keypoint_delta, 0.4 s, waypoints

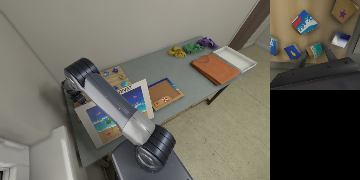R -386 760 450, 0 100 0, 76 1 -65, 61. Base. Head -29 53. Camera 1590, 0 80 60, 100 0 0

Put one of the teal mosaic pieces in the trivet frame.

R500500500511500490489500509 B500500500
